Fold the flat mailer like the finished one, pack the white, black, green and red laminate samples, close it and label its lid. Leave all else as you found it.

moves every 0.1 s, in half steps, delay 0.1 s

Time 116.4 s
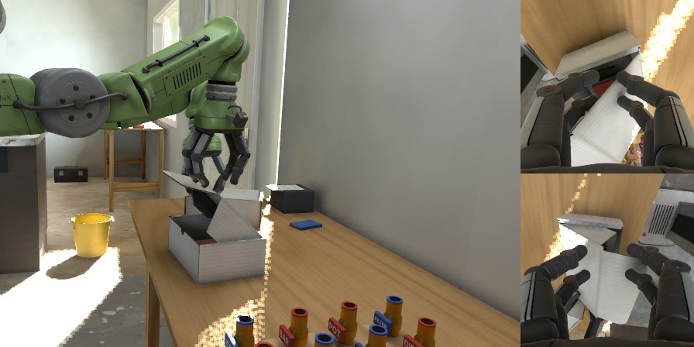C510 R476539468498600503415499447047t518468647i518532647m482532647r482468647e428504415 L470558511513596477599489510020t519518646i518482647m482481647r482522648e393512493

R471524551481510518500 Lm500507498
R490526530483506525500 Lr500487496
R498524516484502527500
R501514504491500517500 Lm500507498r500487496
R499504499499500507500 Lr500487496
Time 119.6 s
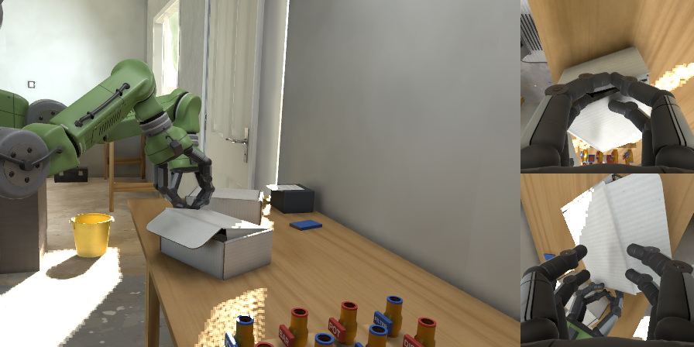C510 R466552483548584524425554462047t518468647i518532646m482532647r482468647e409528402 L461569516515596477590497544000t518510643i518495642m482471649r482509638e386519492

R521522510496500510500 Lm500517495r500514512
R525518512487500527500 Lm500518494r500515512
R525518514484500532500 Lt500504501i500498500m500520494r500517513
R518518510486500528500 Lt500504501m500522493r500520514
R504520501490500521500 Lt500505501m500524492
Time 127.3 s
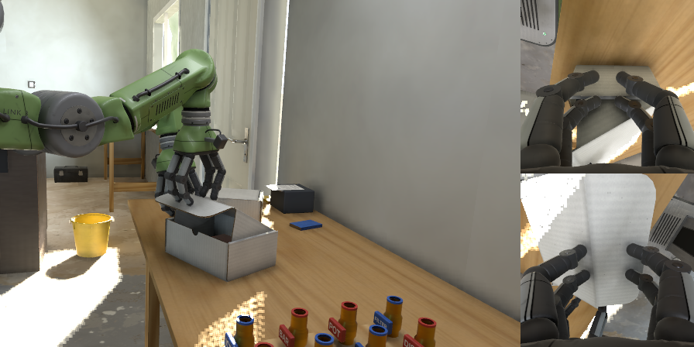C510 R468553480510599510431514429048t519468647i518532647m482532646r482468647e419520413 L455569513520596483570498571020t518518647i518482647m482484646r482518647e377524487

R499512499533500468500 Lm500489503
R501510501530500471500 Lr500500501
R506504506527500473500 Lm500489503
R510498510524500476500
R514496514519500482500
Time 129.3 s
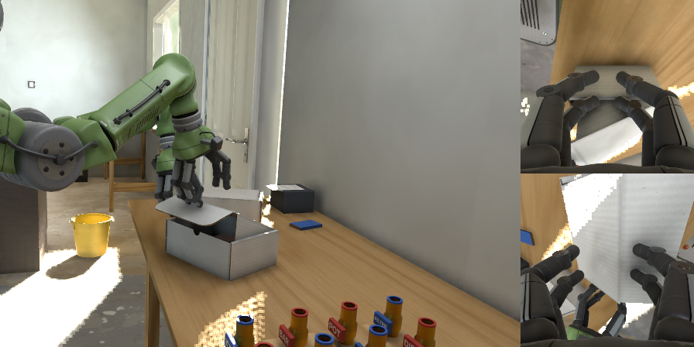C510 R472549486525593525434536434065t519459647i518540646m482540647r482459647e419524412 L456569513520596482570499571020t518518647i518482647m482482646r482518646e377524487

R477496511477498522500 Lm500487505
R479506513474496525500
R482506510479496521500
R490502504487498513500
Lm500487504
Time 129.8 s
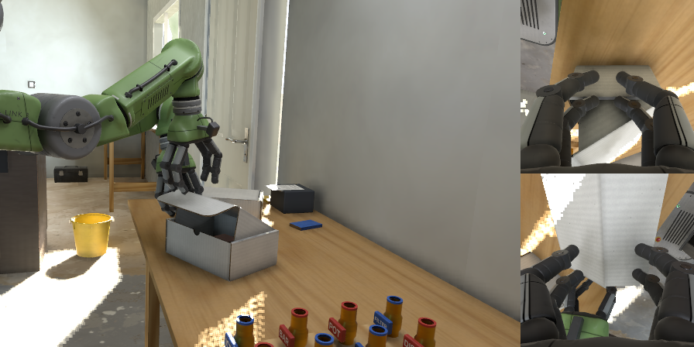C510 R465546488508599508432512428067t519458647i518542646m482542647r482458647e423512422 L456569513521596482570498572020t518518647i518482647m482482646r482517647e377524487

hold
hold
Lr500502501
hold
R501500501 Lr500503501
Lm500487505
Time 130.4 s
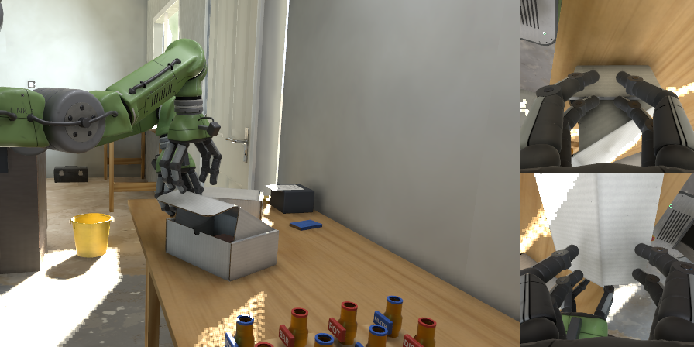C510 R465546488507599508432511428067t519458647i518542646m482542647r482458647e423512422 L456569513521596482570498572020t518518647i518482647m482482646r482518646e377524487

hold
R501502499
Lm500486505
hold
R496520496 Lr500502502
R489546489501502499500 Lm500485505
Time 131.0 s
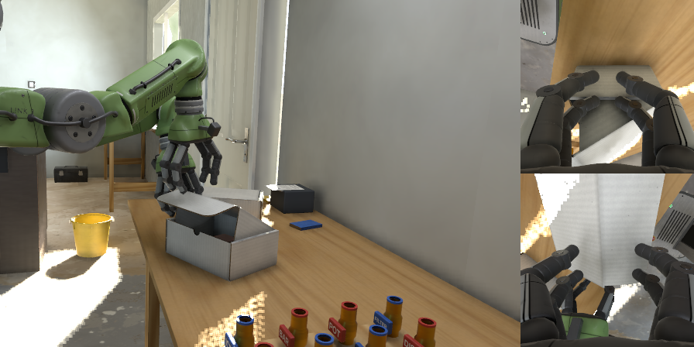C510 R465548488508599508432511428067t519458647i518542646m482542647r482458647e423513422 L455569513520596482570499571020t518518647i518482647m482483646r482518646e377524487

R485562484507502493500
R485562481517500483500 L494526494
R485562481526500475500
R486560483531500472500
R489558489536500468500
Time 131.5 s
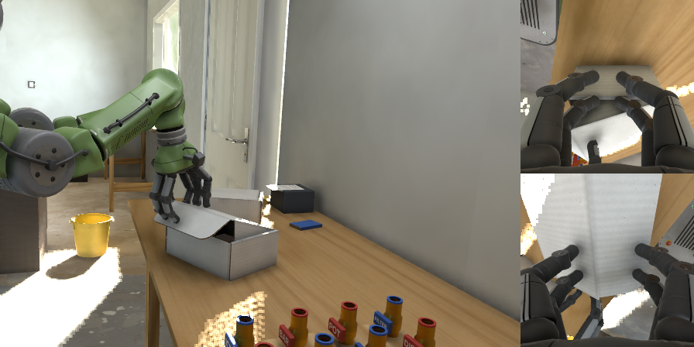C510 R462563484523595523435533432068t519458647i518542646m482542647r482458647e413531406 L455569513520596482570499571020t518518647i518482647m482482647r482518647e377524487

R494554494537500464500
R500540500539500462500 Lm500485504r500503501
R506522506537500466500
R510502510529500475500 Lm500484504
R513492513519500482500
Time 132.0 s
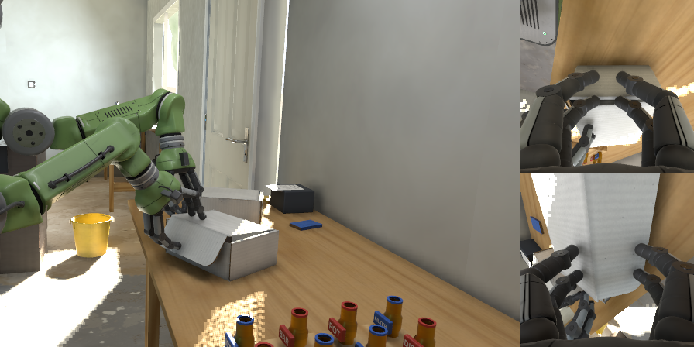C510 R462571485547573549449568447068t519458647i518542646m482544647r482458647e402541386 L455569513520596482570498572020t518518647i518482647m482483646r482518647e377524487

R511492511510500490500m500498500
Rm500497500
R506498503501500499500 Lm500483505
R504500501m500496500
hold
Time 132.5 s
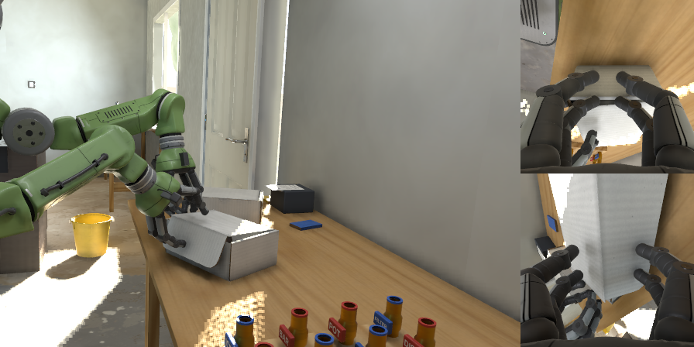C510 R463570486550569552452572450068t519458647i518543646m482544647r482458647e401542385 L455569513520596482570498572020t518518647i518482647m482483646r482518646e377524487

R506500503499500501500
R511498509487500510500i500499501m500495500 Lm500482505
R515494516479498518500
R515488516481498518500
R513484513487500513500 Lr500502502
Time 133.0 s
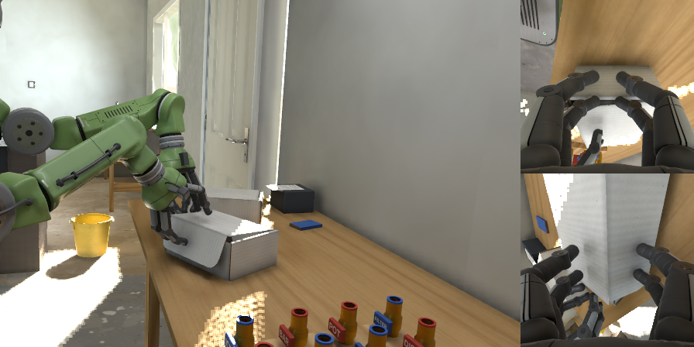C510 R465569488542579545446562443070t519458647i518544647m482543647r482458647e405540394 L455569513520596482570498572020t518518647i518482647m482483646r482518646e377524487

R511482511489500511500i500497500m500495500
R510482510490500510500 Lm500482505
R507488507494500506500i500496499
Rm500494499
Lm500481505
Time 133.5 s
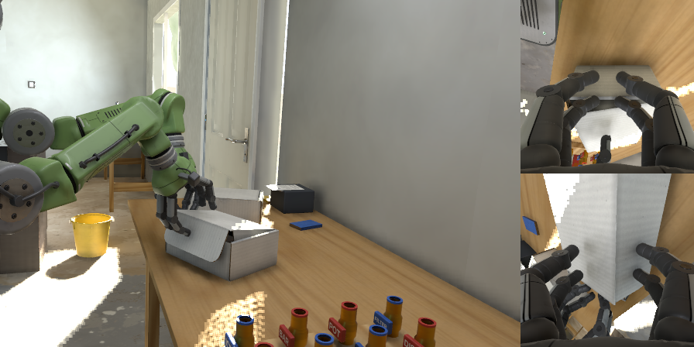C510 R466565490537584539442554439068t519458647i518543647m482542647r482458647e409537400 L455569513521596482570498572020t518518647i518482647m482482646r482518647e377524487

hold
hold
R503510503489502511500t500497500i500501500m500499500r500497500
R504520504479502521500 Lr500503501
R503520503487502513500t500495500i500505500m500503501r500495500
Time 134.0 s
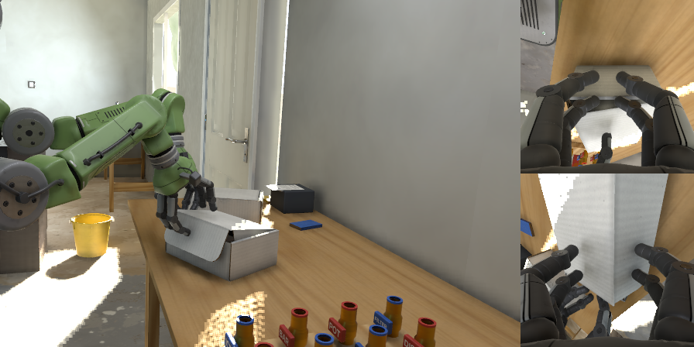C510 R466567490532589533438546436070t519456647i518542646m482542646r482456647e412535405 L455569513521596482570498572020t518518647i518482647m482482646r482518647e377524487

R500516500500502500500t500498500i500503501m500502501r500498500
R500510500501500499500t500496500i500507501m500506501r500495500
R504504504497500503500t500498500i500505500m500504500r500498500
R508502509493500507500t500495500i500508500m500508500r500494500
R510500510491500508500t500497500m500505500r500497500 Lm500480505
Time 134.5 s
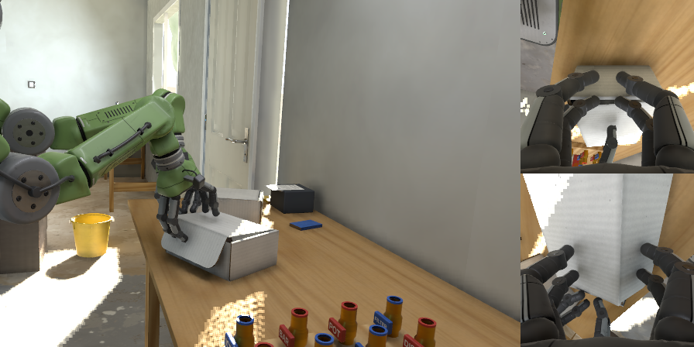C510 R467569490529591530437542435083t519451647i518551647m482550647r482452647e413535407 L455569513520596482570499572020t518518647i518482647m482483646r482518647e377524487

R511498511490500510500t500494500i500508499m500508500r500494500
R511496511490500510500t500498500i500504499m500504500r500498500
R511494511490500510500t500495500i500506499m500506500r500495500
R511492511490500510500r500496500
R510490510490500510500 Lm500480504
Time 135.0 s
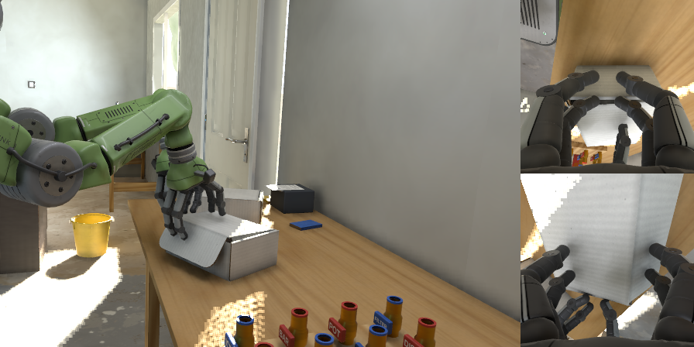C510 R469568493521596521434530431100t519445647i518561646m482562646r482445647e419530416 L455569513520596482570499572020t518518647i518482647m482482646r482518647e377524487

R510488507491500508500i500499501m500498501
R510488507490500510500i500497501m500496501 Lm500479504
R510486507490502510500i500496501m500494501 Lm500480505
R506490506493502507500i500495501m500493501 Lm500480505
Ri500495501m500493501
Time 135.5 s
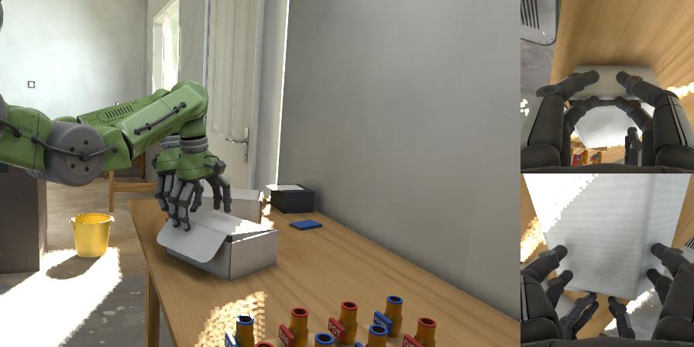C510 R471565495513598513431518430101t519444647i518560646m482561646r482444647e424524423 L456569513520596482570499572020t518518647i518482647m482482646r482517646e377524487

Ri500495501m500493501 Lr500504502
Ri500495501m500493500
R501496499t500495500i500500501m500498501r500495500
R500474497t500489500i500507501m500506501r500489500
R496448496t500486500i500515500m500514501r500485500
R493428493t500488499i500514499m500517499r500487499
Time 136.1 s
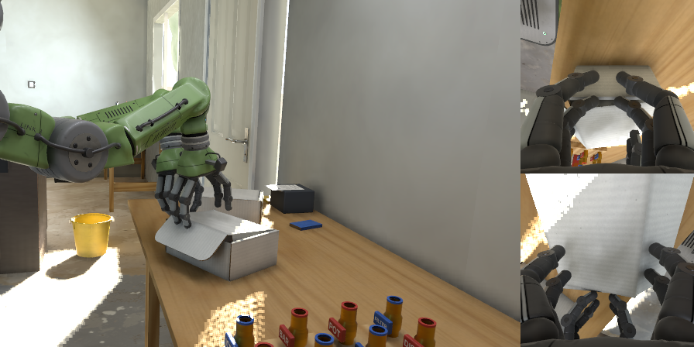C510 R471561494513598513431518430111t519436647i518563648m482562647r482436647e424522423 L456569513520596482570499572020t518518647i518482647m482482646r482517646e377524487

R492426491i500508499m500511499 Lr500505502
R492442486494498506500t500497500m500503500r500497500 Lm500480506
R489466480489496511500m500499500
R478492471489498511500m500498500 Lr500505502
R466512463490500510500
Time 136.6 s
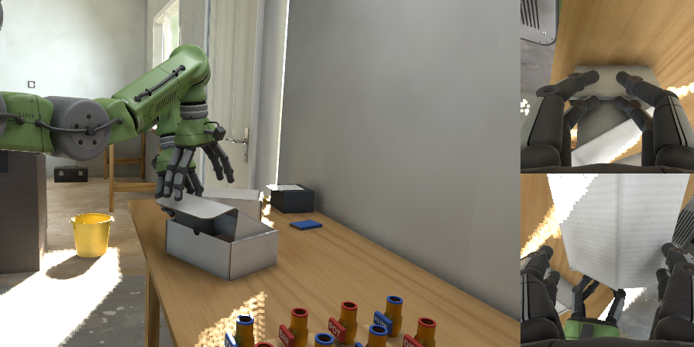C510 R468547491508599509432512428126t519426647i518574647m482574647r482425646e425513424 L455569513520596482570499572020t518518647i518482647m482482646r482518647e377524487

R475534471491500508500 Lr500505502
R492544489493500507500
R501534499
hold
Lm500479505
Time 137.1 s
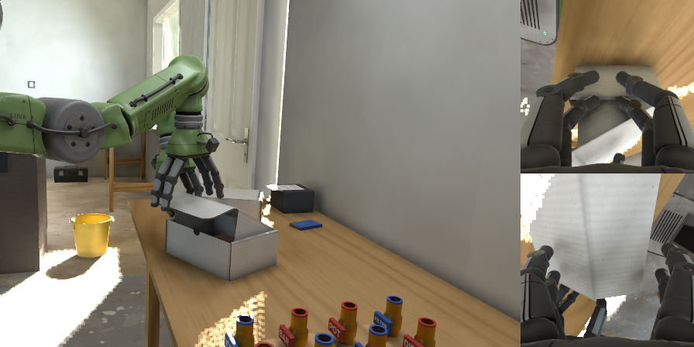C510 R464555486503600503431504428126t519426647i518574647m482574647r482426647e423516422 L455569513520596482570499571020t518518647i518482647m482482647r482518647e377524487

Lm500479505
hold
hold
R508514509497500503500 Lm500478505
R517526517494500506500
R520524520
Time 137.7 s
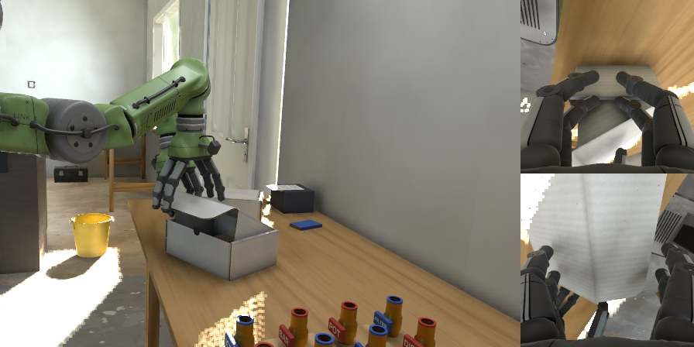C510 R465557488501600501431501427126t519426647i518574647m482574647r482426647e425516424 L455569513520596482570499572020t518518647i518482647m482483647r482518647e377524487

R521514519
R521512519
R521514519
R514510514i500498501m500498501
Ri500497501 Lm500478504
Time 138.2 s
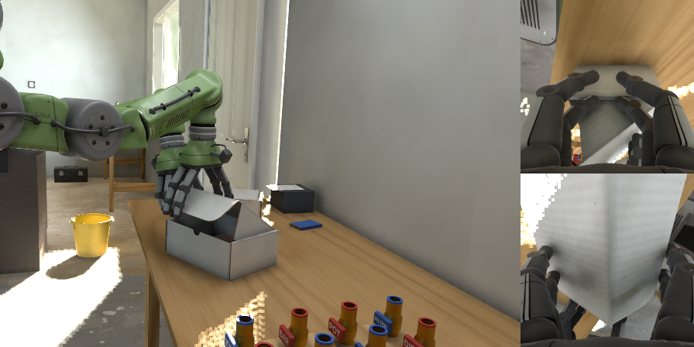C510 R470561492500600500431500428126t519426647i518576646m482576646r482426647e429516429 L455569513520596482570499572020t518518647i518482647m482482647r482518647e377524487

Rm500497501 Lr500506501
hold
R503500500i500497502m500496502
R513506510 Lm500478505r500506502
R522512520i500496502
R527516527i500496501
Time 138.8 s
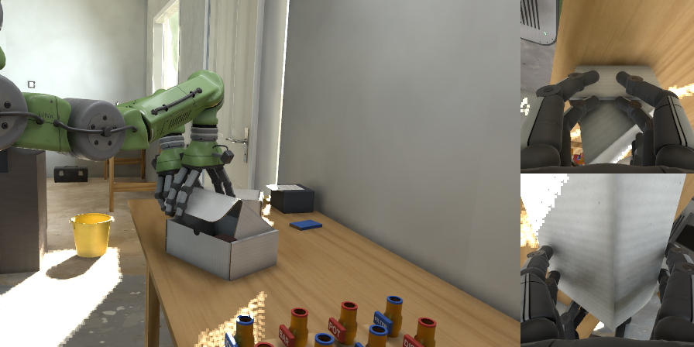C510 R471562494500600500431501427126t519426647i518575647m482575646r482426647e431515431 L455569513520596482570499572020t518518647i518482647m482482646r482518646e377524487

R527516527500500500500i500496501
R517510517i500496501m500496501
R508504506 Lr500506503
hold
Lr500506503
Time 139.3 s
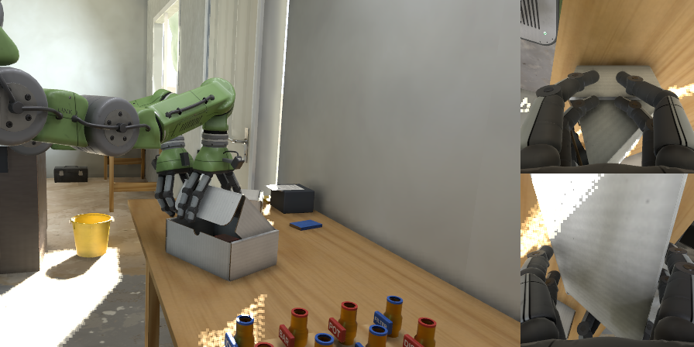C510 R475564498500600500431500428126t519426647i518573647m482573647r482426647e433514435 L456569513520596482570499572020t518518647i518482647m482482646r482518646e377524487

R501500496501504499500m500498501
R509496483506528497500
R516494468510554493500i500498501 Lm500478506
R512492463514556492500i500501500
R506490466518546490500i500502499e476534453
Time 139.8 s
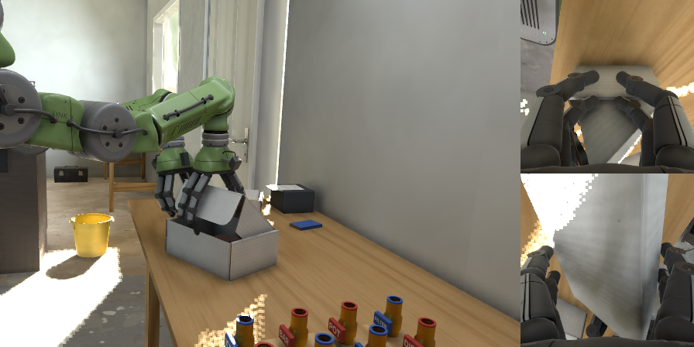C510 R477564495503600503419504442126t519426647i518571648m482575646r482426647e432517431 L456569513520596482570499572020t518518647i518482647m482481646r482517646e377524487

R503490472520538489500i500502499e472530452
R503490475516534490500e475526460 Lr500507502
R507492485503528500500 Lm500477505
R513492496491522511500m500495502
R517492500490522513500
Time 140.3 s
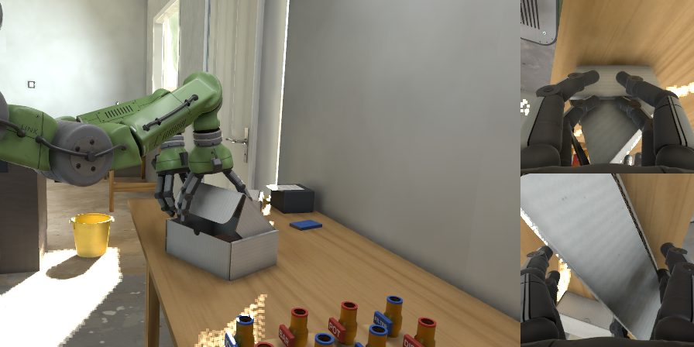C510 R479561489512599512404515475126t518424646i518573647m482576646r482426647e429522424 L455569513520596482570499572020t518518647i518482647m482483647r482518647e377524487

R516496496496528510500t501503501
R513498490503532506500m500493503
R509498489506530503500t502506502
R506498492504520501500t502507503m500493503
Rm500493502 Lr500504501
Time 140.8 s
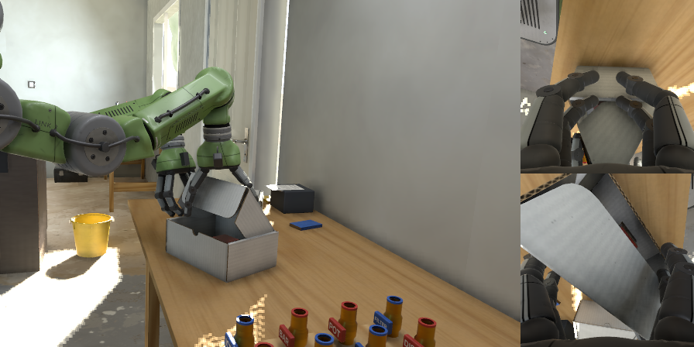C510 R481559489509599510401510493126t517423645i518573647m482575646r482426647e431521425 L456569513520596481570499572020t518518647i518482647m482481647r482520648e377524487

R501502499501506501500t502506502m500493502 Lm500479504r500502500
Rt502506502 Lr500501500
R500502497t502506502 Lm500480504
Rt502507502 Lr500500501
Lr500499500
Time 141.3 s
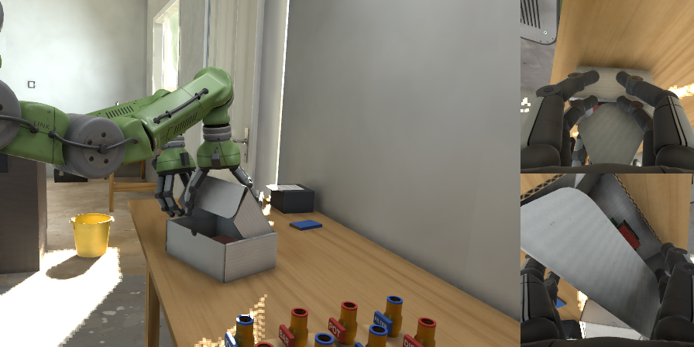C510 R482559488511599510401511497126t518425646i518573647m482573647r482426647e431522424 L456569513520596481570499572020t518518647i518482647m482480647r482521647e378524487

R499502499497500506500 Lm500481505
R497502500491494508500t502506503 Lm500482505r500499500
R497502503487490513500 Lr500498500
R496508504486488517500t501506503 Lm500483504r500497499
R496510504490490515500t501507503m500496502
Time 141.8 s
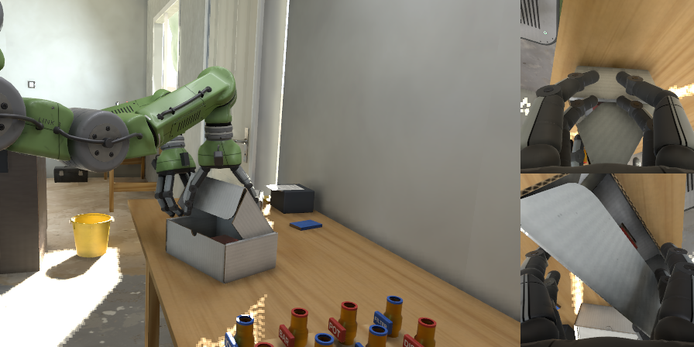C510 R481559488505600503401506491126t520425646i518573647m482573647r482426647e434517428 L456569513520596481570499572020t518518647i518482647m482480647r482521648e378524487

R494512500t500508503 Lr500497499
R494508497500500503500 Lm500484505
Rt499506501 Lr500498500
R499504499501500501500t499505501m500497501 Lr500499500
Rt498505501 Lm500484505r500501500
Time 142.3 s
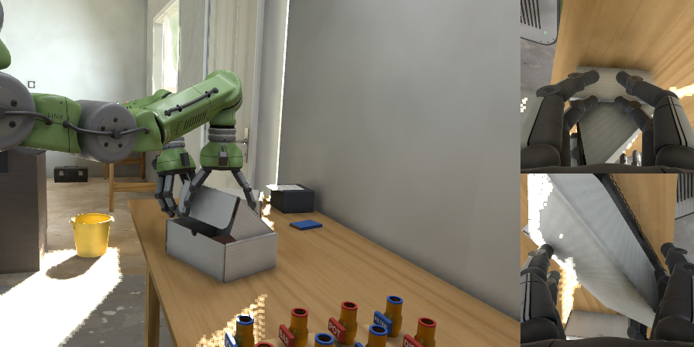C510 R480561488501600500401501487126t520427647i518573647m482573647r482426647e434516429 L455570513520596481570500572020t518518647i518482647m482481646r482517647e377524487

Lr500501500
hold
R496504496506506497500m500497501 Lm500485506
R493508490513510490500
R489512483517514486500t500504502
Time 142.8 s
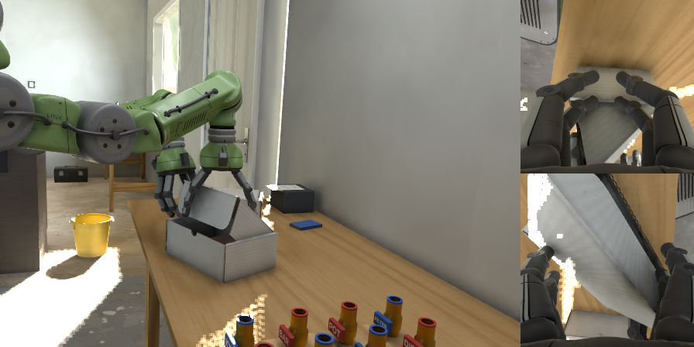C510 R480561488503600503401504488126t518427647i518573647m482574647r482426647e432520426 L455569513520596481570500571020t518518647i518482647m482480647r482518647e378524487

R487510479519520485500
R489510477517520486500
R489512480513516490500t502504502m500497501 Lm500485505
R492516486507510496500
R494516491501506501500t502504501m500496500 Lm500485505
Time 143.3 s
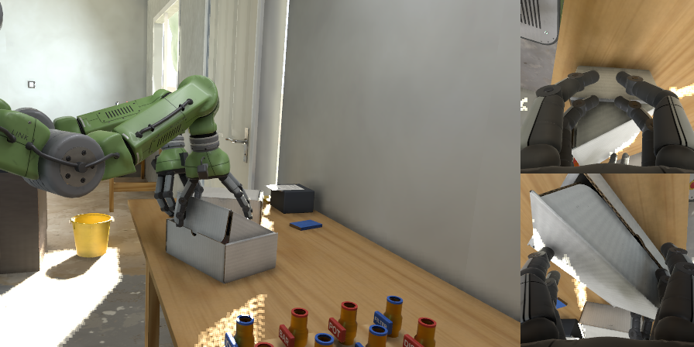C510 R477564484517597515401517502126t517426647i518573647m482574647r482426647e423530416 L455569513520596481570500571020t518518647i518482647m482482647r482518647e378524488

R497512494t502504501
Rt502504501m500498500
R500504497 Lm500485504
R500502497500502503500t502504501m500499501
Rm500499501 Lm500486504
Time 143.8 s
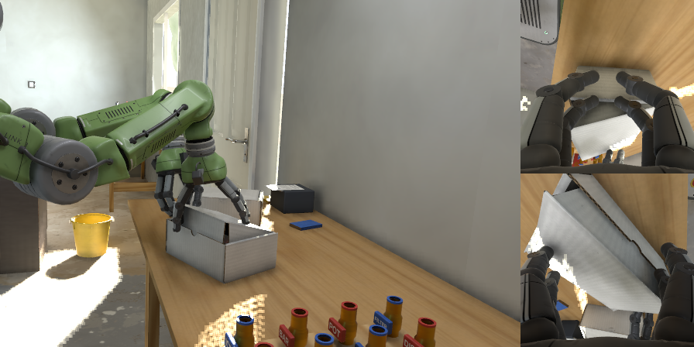C510 R477565483516598515401516503126t518427647i518573647m482572646r482426647e423530415 L455569513520596481570500571020t518518647i518482647m482481647r482518647e378524487

Rm500500501
R497500497499496501500t501505500i500497500m500499500r500504500
R489494489493476501500t500509500i500491500m500500499r500509500
R478488480489458500500t500512500i500488500m500501500r500512500
R469486477487448501500t499511501i500489500r500511500
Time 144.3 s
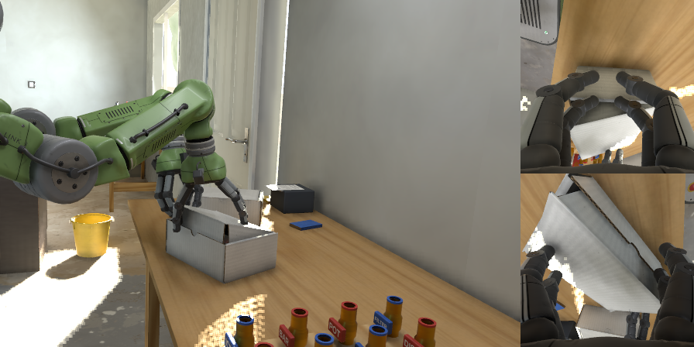C510 R475565481514598513402516491119t519432647i518567647m482572647r482433647e422529414 L455569513520596481570500571020t518518647i518482647m482481647r482518647e378524487

R463486477487448501500t499508500i500489500m500501500r500511500 Lm500487505
R462486478486448503500t500506500i500496500r500509500
R461486480489448503500t500505500i500496500r500504500
R465490481490448504500t500504500i500497500r500503500
R475500483493456501500t500502501i500485500m500484504r500513500
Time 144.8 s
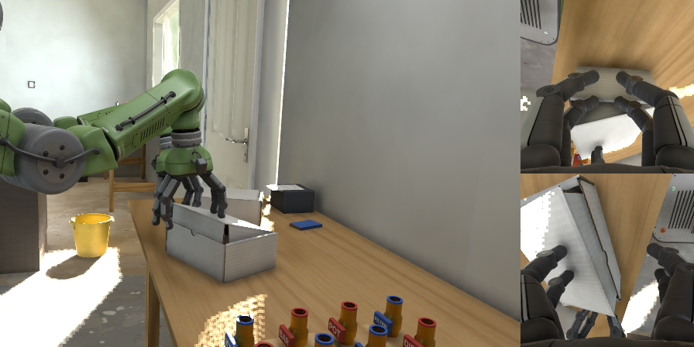C510 R465561475508599508417511446095t518445647i518556647m482573647r482446647e418524410 L455569513520596481570500571020t518518647i518482647m482481646r482518647e378524487

R487516493494474500500t500496500i500499500m500497500r500501500
R494532503497490500500t500500499i500501499m500494499
R503538509m500494498
R510536510t500503500i500502500m500491499
R511532509t500502500i500501500m500490499
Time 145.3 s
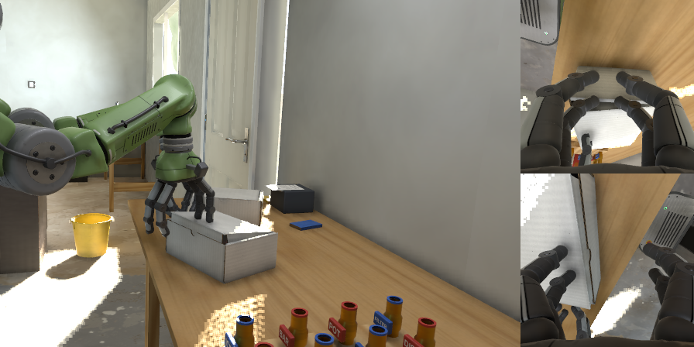C510 R463566475507600506427509433091t518445646i518552646m482561647r482447647e417527410 L455569513520596481570500571020t518518647i518482647m482482646r482518647e377524487

R510526507t500508501i500487501m500490502r500513500
R507516504t500518500i500473499m500478502r500526498
R506510503t500522498i500468496m500472500r500532496
Rt500493499i500511499m500504498r500494500
Rt500483500i500523501r500481501
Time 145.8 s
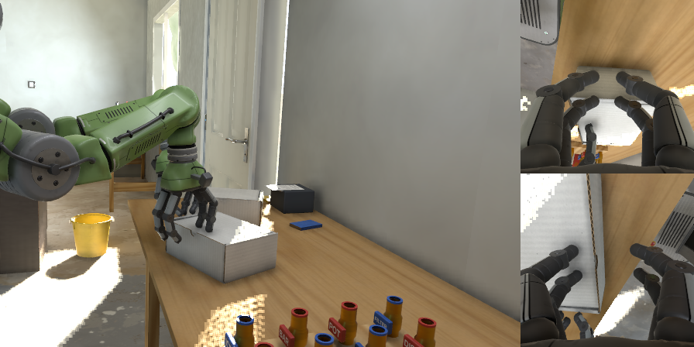C510 R465570476508599507427511433047t518464646i518527645m482535648r482467645e418528411 L455569513520596481570500571020t518518647i518482647m482482646r482518647e377524487

Rt500479500r500473501
Rt500494500r500474500
Rt500501500r500480499
R503494503 L497508500
R501458501r500494499 L497476500m500485505
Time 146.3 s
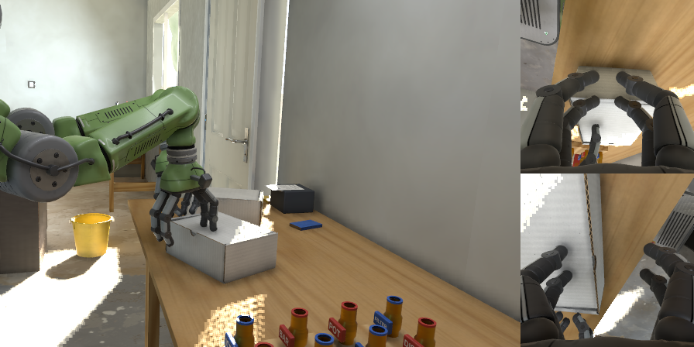C510 R464570476508599507427510433092t518445646i518553647m482553646r482438646e418528411 L455569513520596481570500571020t518518647i518482647m482483646r482518647e377524487

R518438507501506496500t500509500i500496499m500494500r500506500 L497454497
R551452523509516483500t500514500i500490500m500489500r500514501 L499450496m500497500
R579478535512524472500t500510500i500488500m500487500r500515501 L496468496m500509497
R591490542514528466500i500488500m500488500r500514501 Lm500512496
R596494546516530465500i500488500m500488500r500513500 L499498499
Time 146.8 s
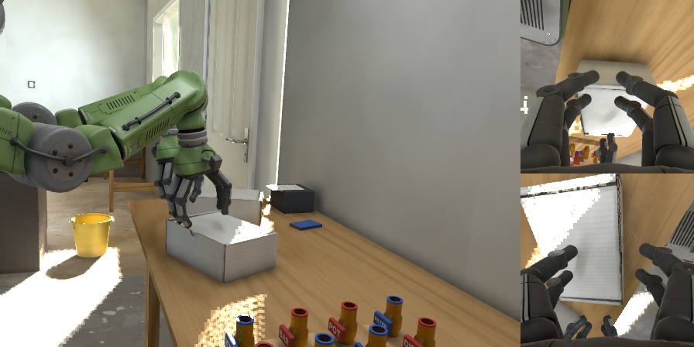C510 R477561482521597510421523443069t518458647i518543647m482542646r482448646e423526417 L455561512518597483570499571020t518518647i518482647m482475649r482518647e378520487

R597494545517530463500t500501500i500488500m500488500r500512500 Lm500505498
R597494545517530463500t500504500i500488500m500488500r500512500
R594494545517530463500t500509500i500488500m500488500r500512500
R596494546516530462500t500512500i500488500m500489500r500512500
R596494546516528462500t500512500i500495500m500495500r500512500
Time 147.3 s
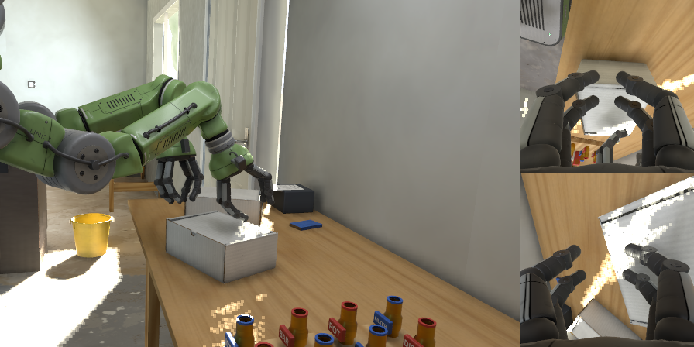C510 R503559494552584512421553469046t518464647i518526647m482525646r482466647e429527426 L455561513518597483570500571020t518518647i518482647m482482647r482518647e378520487

R596494546517528463500t500512500i500495500m500496500r500512500
R596496546517528463500t500505499i500495499m500496499r500504499
R577496539514524469500t500511497i500481494m500482494r500516495
R539496520t500503500i500499500m500499500r500503500
Rt500503501r500502501
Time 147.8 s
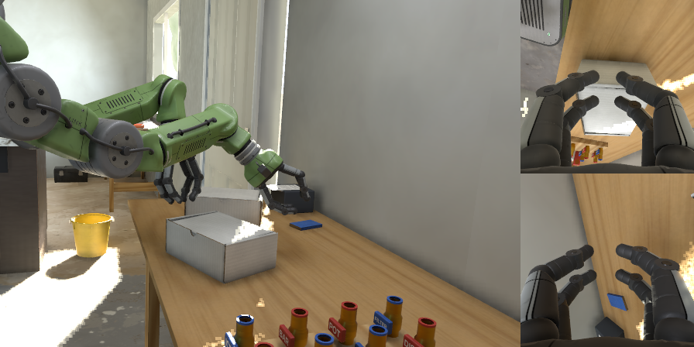C510 R527558505576565506435576494015t518480645i518511644m482512644r482483644e436522437 L455561513518597483570500571020t518518647i518482647m482482647r482518647e378520487

R497498497t500502500i500501500m500500501r500503500
R497498497501500499500t500501500i500504501m500504501r500499501
hold
Rt500499501
hold
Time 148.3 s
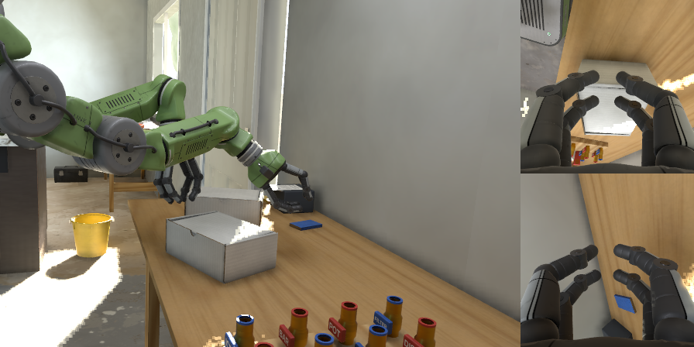C510 R527557505576564506436577495020t518482646i518518646m482517646r482482646e435522437 L455561512518597483570500571020t518518647i518482647m482482647r482518647e378520487

hold
R499498496 L499500499
hold
hold
hold
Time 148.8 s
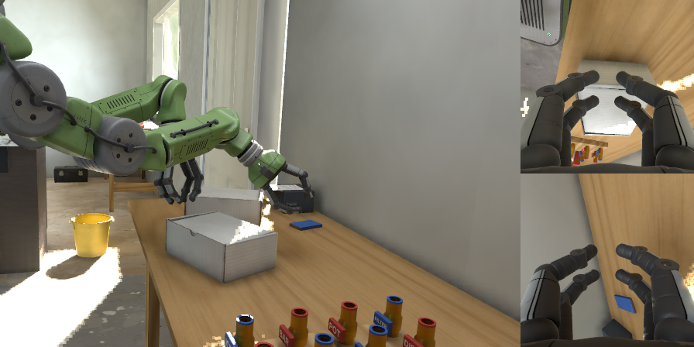C510 R527557505576564506436577495022t518481647i518519646m482518646r482482646e435522437 L455561513518597483570500571020t518518647i518482647m482482647r482518647e378520487

B502502501
B507508506
R499500499 B514519514
B522530522
B530539528
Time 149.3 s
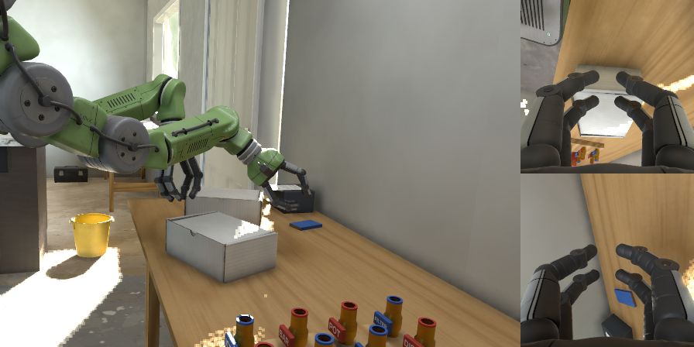C510 R525557517576564510436577493022t518481647i518519646m482518646r482481646e436522448 L453561522519597484568499574020t518518647i518482647m482482647r482518647e377520496

B535545533
B538550537
B540553539
B539552538
B537549536
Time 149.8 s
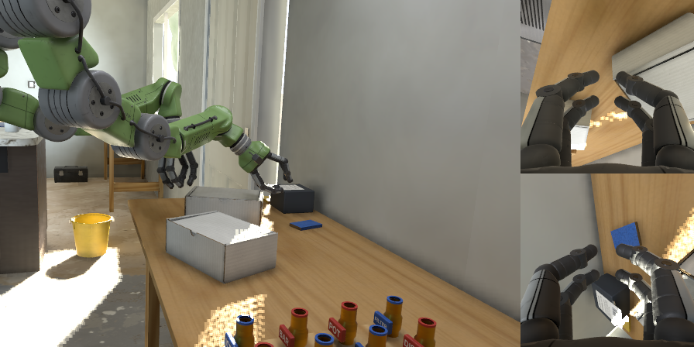C510 R516558572574564519438577484022t518481647i518519646m482518646r482481646e437522489 L444562568521597486557500582020t518518647i518482647m482482647r482518647e372520529

B533545532
B529538527
B522529521
B514518514
hold
